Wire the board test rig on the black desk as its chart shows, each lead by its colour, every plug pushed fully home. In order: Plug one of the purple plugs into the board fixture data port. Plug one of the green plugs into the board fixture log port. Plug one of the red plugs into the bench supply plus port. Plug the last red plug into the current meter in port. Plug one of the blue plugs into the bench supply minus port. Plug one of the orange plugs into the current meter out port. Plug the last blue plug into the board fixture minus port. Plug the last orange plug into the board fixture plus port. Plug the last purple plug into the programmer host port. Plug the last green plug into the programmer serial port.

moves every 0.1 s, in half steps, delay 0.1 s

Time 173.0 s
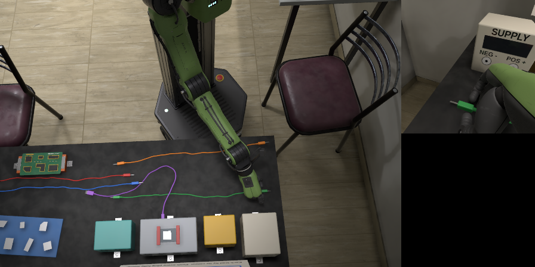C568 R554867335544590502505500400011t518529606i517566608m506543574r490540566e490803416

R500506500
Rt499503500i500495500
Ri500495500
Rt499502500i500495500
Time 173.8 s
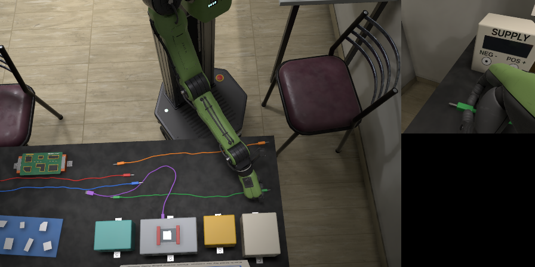C568 R554867335544590502505500400000t518534606i519556608m506543574r490540566e490803416

R500490503t502517489i503485488
R498472504t502519489i504483488m500500497r500500497
R492452503t502518490i504483489m500500497r500500497
R482440503498502501500t501514493i503486492m500500497
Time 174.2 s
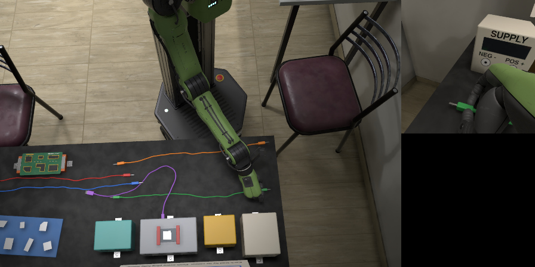C568 R553865335543590502505500400000t518535606i519556607m506543571r490540563e489804417

R465428503498502504500t500509495i502490494m500500497r500500497
R446422505498506504500t500510495m500500497r500501497
R426430504501514504500t501512493i503488492m500500497
R412446505504520502500t502514492i503486491m500500497r500501497
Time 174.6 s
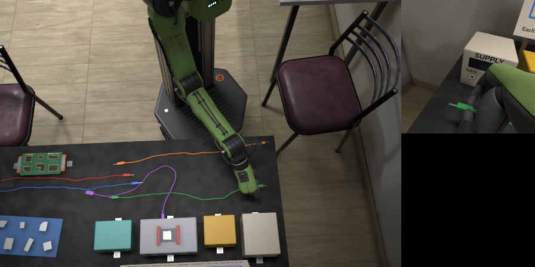C568 R544849336541591499501499400000t518535606i519555608m506543567r490541559e480808422

R411462503510528500500t502516490i504485489m500500497
R412474502514534499500t502518489i504483488m500501498r500501498
R414484498514536499500t502520488i504481486
R414490498513538498500m500501499r500501499
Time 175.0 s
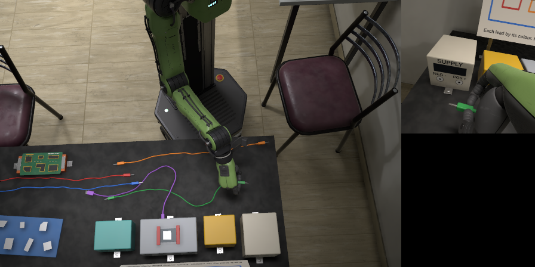C568 R528842336541591498484505401000t518535606i519555608m506544564r490542556e470809422

R417494499512538499500
R419496497509538499500t502518489i503483487
R419502497509538499500t503520488i504481486
R420504496507538500500t502516491i503484489
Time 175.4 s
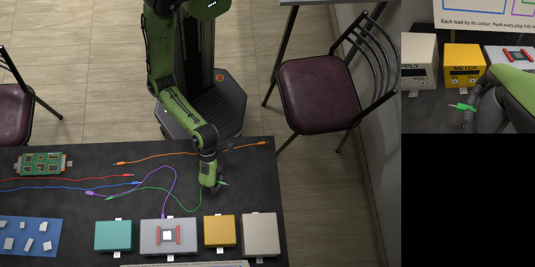C568 R511840336541591494458513410000t518535606i519556608m506545563r490543555e458808421

R419506495506538501500t502511494i502488492m500501499r500501499
R421506493504538499500t501509496i502491494
R421510493504540499500
R424512494502540499500r500500501
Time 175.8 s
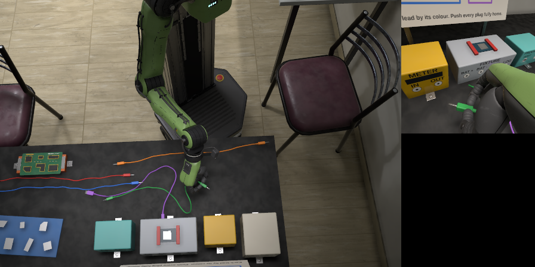C568 R494841335539591487435517426001t518535606i519555608m506546562r490544555e448806420

R422514492500538500500
R424514491500538500500
R426516490500540500500
R427518489499540498500
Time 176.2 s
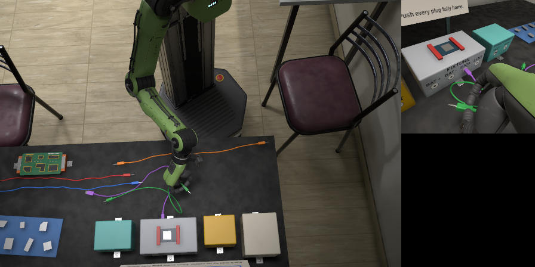C568 R478844333535591477417518447000t518535606i520555608m506546562r490544556e440803419

R428520486497538500500
R429520485496538498500
R431522484496540498500
R435526478495538496500
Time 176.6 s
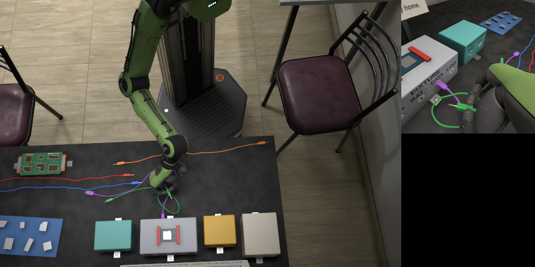C568 R463848330528590466406519472000t518535606i520555608m506546562r490544556e436800417

R440530472495532496500
R446532467496526498500
R464528467499514498500t502510495i501489493m500499501
R479520471t503513493i502487491
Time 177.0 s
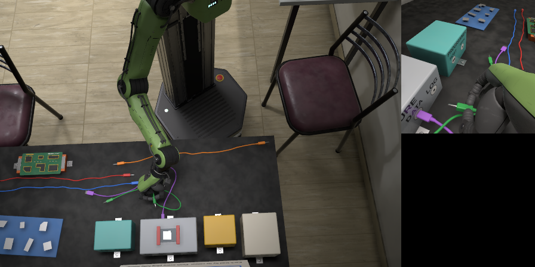C568 R450855324521588457402521494000t518536606i520555608m506546562r490544556e436798413

R491510484t503515492i502485490
R496502495500500500500t502514492i503486491
Rt501510495i502490494m500501499
Rt501509495i501491494
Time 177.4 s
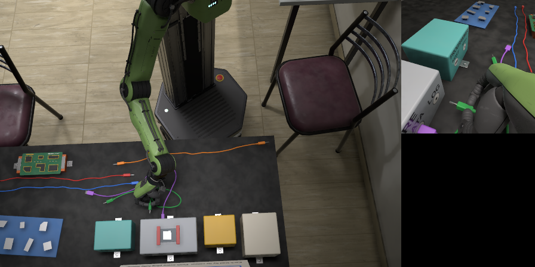C568 R448858320521588457402521496000t518535606i519555608m506545563r490544556e438798410

hold
Rm500500501
R501500502
hold
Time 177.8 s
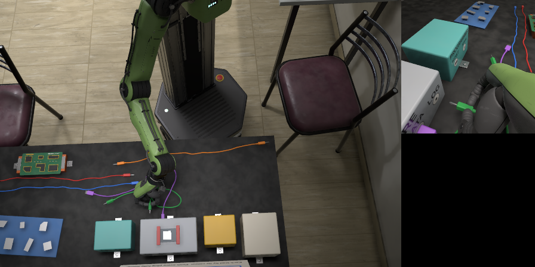C568 R448858320521588457402521496001t519535606i519555608m506546562r490544556e438798410

hold
hold
hold
hold
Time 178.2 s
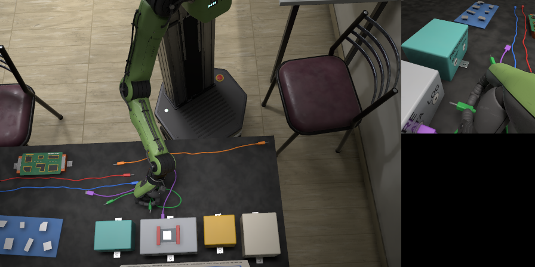C568 R448858320521588457402521496001t519535606i519556608m506546563r490544556e438798411

hold
hold
hold
hold
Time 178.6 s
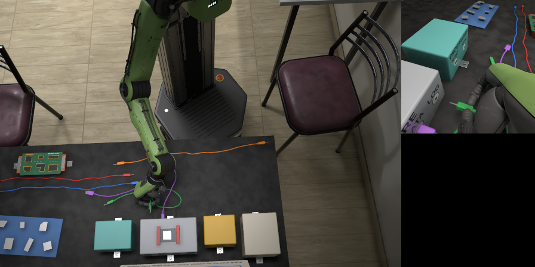C568 R448858320521588457402521496001t519535606i519556608m506546563r490544556e438798411

hold
hold
hold
hold
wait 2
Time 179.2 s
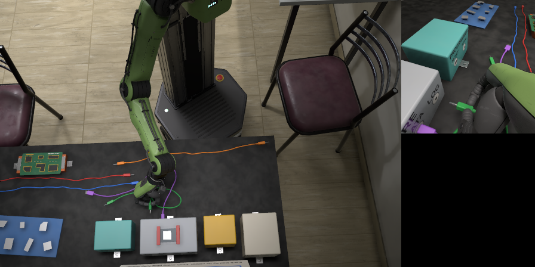C568 R448858320521588457402521496001t519535606i519555608m506546563r490544556e438798411

hold
hold
hold
hold
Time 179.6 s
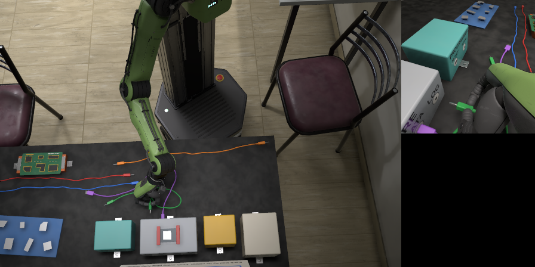C568 R448858320521588457402521496000t519535606i519555608m506546563r490544556e438798411

hold
R500504490500496500500
R497508480497490500500
R498508477
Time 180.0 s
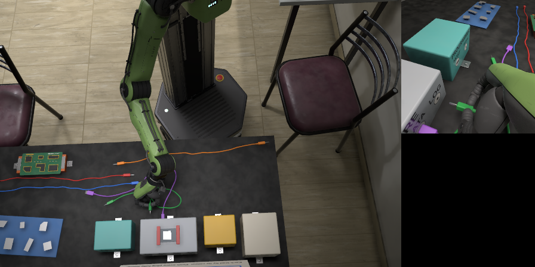C568 R448858318522588457402521494000t519535606i519555608m506546563r490544556e439798410

R499504478500496500500
R502500486
hold
hold
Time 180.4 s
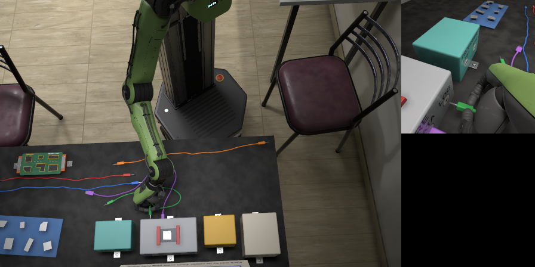C568 R448859315523588458403521491000t519535606i519555608m506546563r490544556e441797407

hold
hold
R499500496499506498500
R500500490500510497500
R501500487500508497500
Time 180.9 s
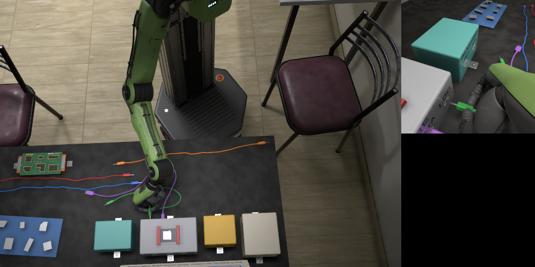C568 R447859314523587457403522493000t519535606i519556608m506546563r490544556e441797407

R501500487
hold
hold
Rt500511495i502488493
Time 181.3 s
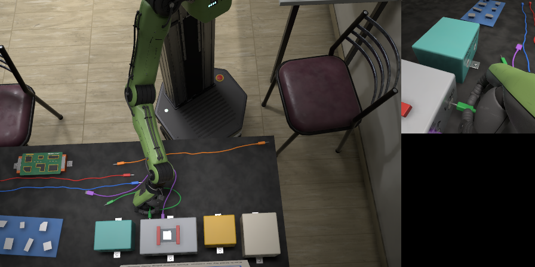C568 R448859312523587457403523496001t519535606i519556608m506546563r490544556e443796405

Rt500508496i502490494
hold
Rt501510495i501488492
Rt501509496i502490494
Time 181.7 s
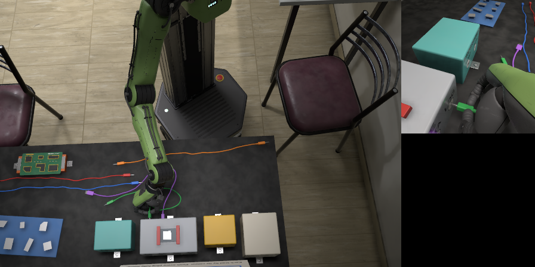C568 R447859312523587456403523496001t518535606i519556608m506546563r490544556e443796405

hold
hold
R502500496500500500500
R502502493
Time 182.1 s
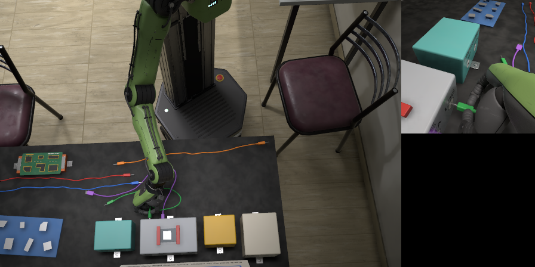C568 R448859312523587457403523496001t518535606i519556608m506546563r490544556e443796405

R505500489t501510495i502489493
R505498489499500498500t502512494i503488492
R505498489t502514493i502486490
R505498489t503515492i501484489
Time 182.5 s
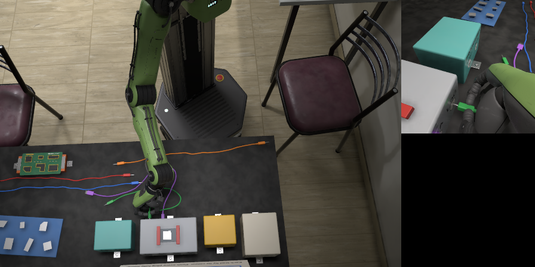C568 R448859311523587456403524496001t517535606i519556608m506546563r490544556e444795404

R503498490t503518490i504483488
R504498492t503520488i504481486
R505498489
R505498486
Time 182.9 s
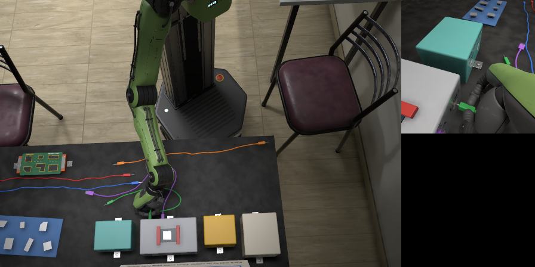C568 R448859311524587457403524496001t517535606i519556608m506546563r490544556e445795403

R505496486500500500500i504481486
R507496485
R507496485499500498500
R505496484
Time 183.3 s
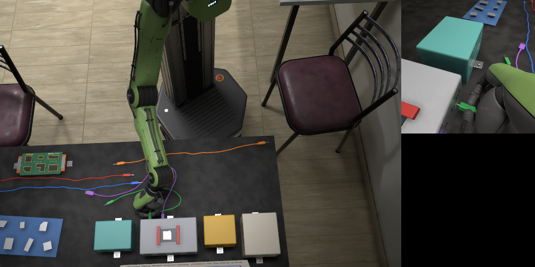C568 R448860310524587457403525496000t517535606i519556608m506546563r490544556e446795402

R504496482
R506496481499498498500
hold
hold
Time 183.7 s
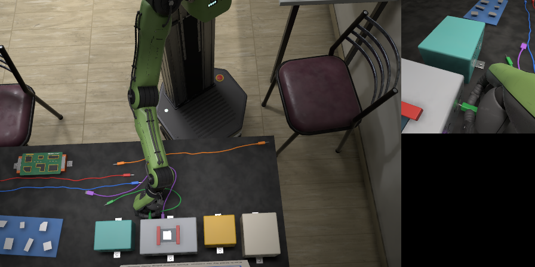C568 R448860309524587457403525496000t516536606i519556608m506546563r490544556e447794401

Rt505518489i504482487
R502498493500500500500t503509496i502490495
R500500500t500499500i500499500
R501500502t500498500i500501500
R501500502501500502500t500497500i500503500
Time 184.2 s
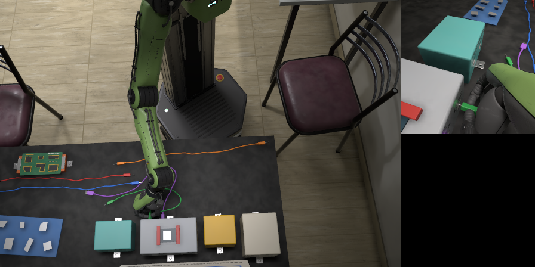C568 R448860309524587457403525496000t516535606i519556608m506546563r490544556e446794401

R501500509505498504500t500496501i500504499
R503500518508498504500t500495501i499508499m500499503r500499503
R502500523508498504500t501497500i498508499m500498507r500499505
R501498522505498504500i499504500m500498507r500499505
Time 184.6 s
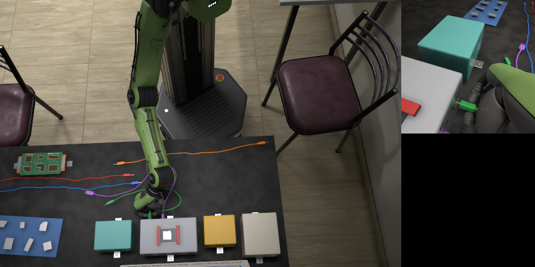C568 R449860311523589460403523496008t516531607i518561607m506545563r490543556e446795402

R501500514i500500501m500499507r500499505
Rt501500500r500499504
Rm500500503r500498504
R500500500
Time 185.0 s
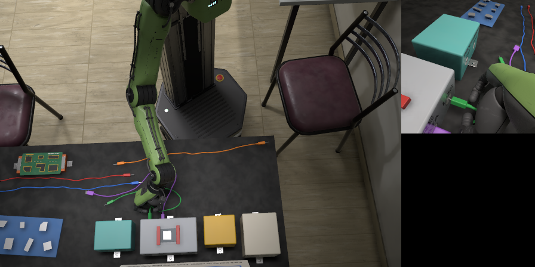C568 R448860314522590462402522496010t517529606i518565608m506543572r490542563e445796404

Rt500504500i500496500r500499502
R497498500t500505500i500495500
R496498498i500495500
R496498498i501494500
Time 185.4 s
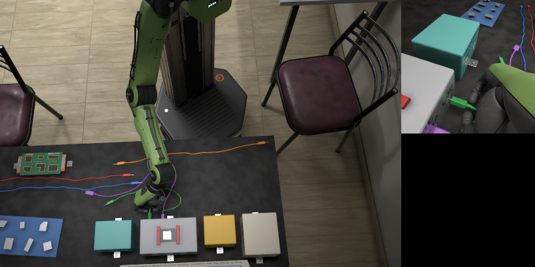C568 R448860314522590462402522496006t517532606i518562608m506543574r490540566e445796404

R497498500500500500500i501494499
Rt501501500i501494499
Rt500502500i500495499
Rt500503500i500501500
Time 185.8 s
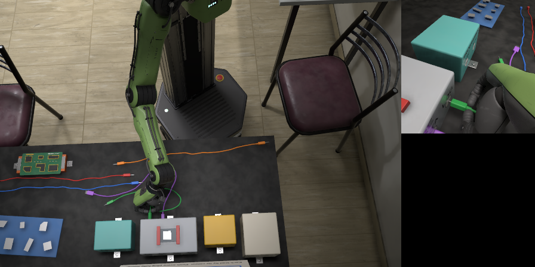C568 R448860314521590462402521496000t517535606i519555608m506543574r490540566e444795404

Rt501503498i501497498
Rt501510494i502489493m500500498r500500497
Rt503516489i504482488m500500497
R502498499500500500500t502520487i503480486m500500497r500500497
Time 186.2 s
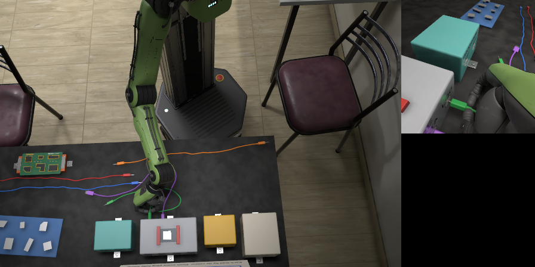C568 R448860314521590462402521496000t518536606i520555608m506543573r490540565e444795404

Rm500500497r500500497
Rt503517490i503483489m500500497
R500500500t502513493i502487492m500500497r500500497
Rt502510494i502489493m500500497r500501497
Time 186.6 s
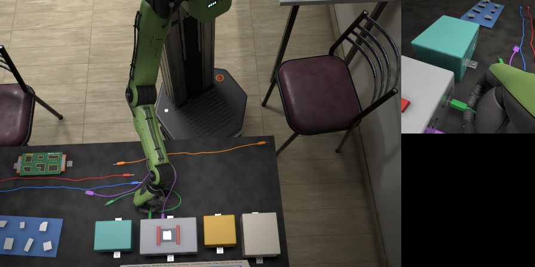C568 R448859314521590462402521496000t517536607i519554608m506543569r490540561e444795404

R499500496t502512494i502488493m500500497
R500500493t502514492i502486491m500500497r500501497
R500500493t502516491i502484490
R500500490t503518489i504483488m500501498r500501498
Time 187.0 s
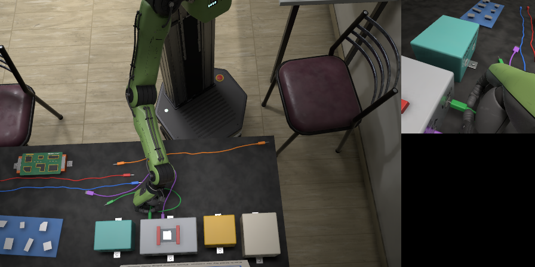C568 R447860314521590462402521496000t516535607i519554609m507543565r490541558e444795404

R502498489t504520487i505481486
R503496488t505522485i505479484m500501499r500501499
R504496485499500498500t505522486m500501499
R503496483
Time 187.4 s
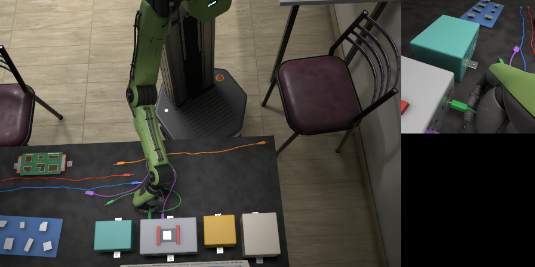C568 R447860314521590462402521496000t516536607i519554609m507544563r490542556e445795403

R504496482
R503496480
R503496480
hold
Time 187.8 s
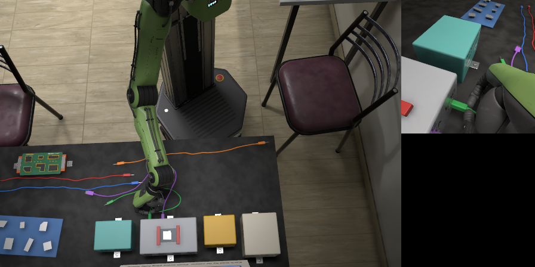C568 R447860312522590462402522497000t516536607i519554609m507545562r490543555e446795402

R503496483
R503498480
R503498480499500498500
hold
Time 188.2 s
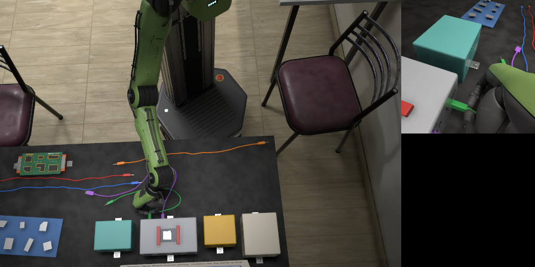C568 R447860312522590462402522497000t515536607i519554609m507545562r490543555e446794401

hold
R503498490t505520488i505481486m500500501r500500501
R503500498500500500500t504510495i502492492m500499505r500499505
R502500499t503498499i500505497m500499505r500499507
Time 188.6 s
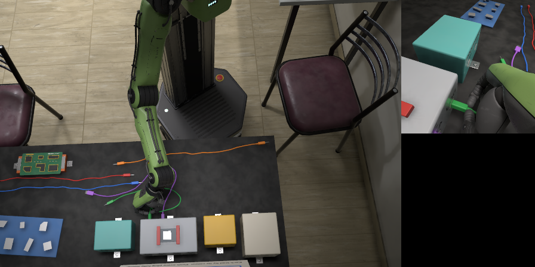C568 R447860312522590462403522497000t515536607i519554609m507545563r490543556e446794402

R501498502501500502500t502493500i499510499m500499506r500500507
R496484508500500503500t502491501i499511500r500499505
R487472519498500507500t500494501r500498504
R471466531489494508500i500502500m500500505
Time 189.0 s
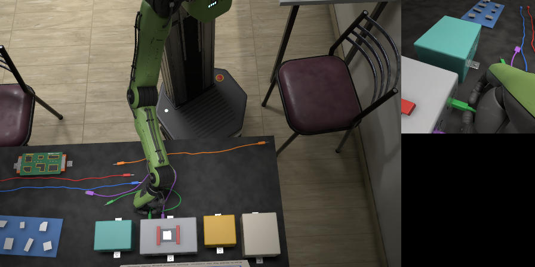C568 R448859313521590462402521497008t518530607i518563607m507544569r490542564e445795403

R457468539480484510500t500501499
R446478542475476511500
R441488538478470511500
R440496536481468509500
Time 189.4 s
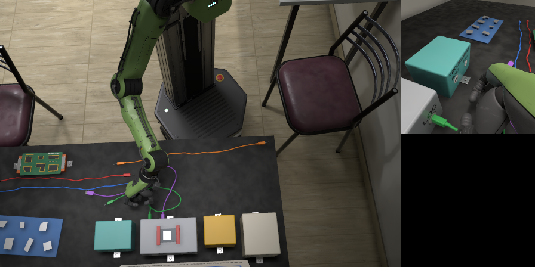C568 R439852320518586453402513486011t518529606i518566607m507543574r490540566e428795414

R440500534486466508500
R440502534489462505500
R440504534494462505500
R440504534498462501500
